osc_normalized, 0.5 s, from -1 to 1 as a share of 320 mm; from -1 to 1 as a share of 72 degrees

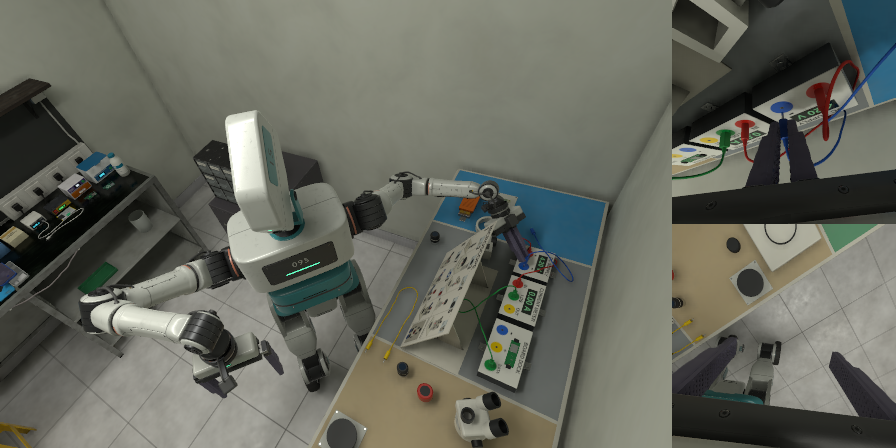R 394 -197 379, 0 0 -100, 0 -100 0, 128. L 216 709 86, 70 15 -70, -20 98 0, 11. Base. Camera 789 44 1229, -66 8 -74, 31 93 -18

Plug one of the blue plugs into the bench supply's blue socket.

[0.000, 0.000, 0.000, 0.000, 0.000, 0.000, -1.00, -0.001, -0.002, -0.041, 0.000, 0.000, 0.000, 1.00, 0.000, 0.000, 0.000]
